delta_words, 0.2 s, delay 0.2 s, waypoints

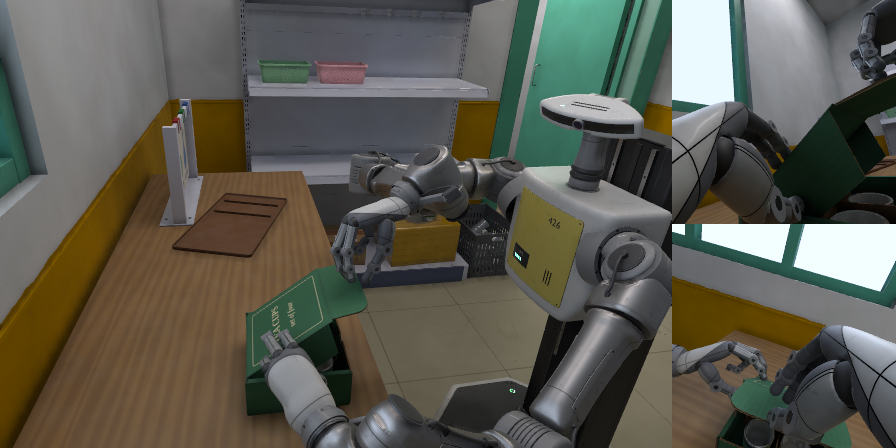R 54 404 661, -17 89 -42, -95 -26 -16, 12, tips 16 36 134, 26 64 135, 7 64 135, -11 44 72. L -54 512 572, -23 48 85, 59 76 -28, 39, tips 14 -24 134, 26 -78 135, 7 -80 135, -11 -44 72. Base. Camera 619, 2 43 90, 100 -4 0

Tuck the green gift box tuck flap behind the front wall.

R right 2 down 14 near 1 ccw 1 open 1t499499500i500500500m500500500r500500500 L down 6 tipaway 0 open 23t496522500i499499500m500500501r500500500 B500500500
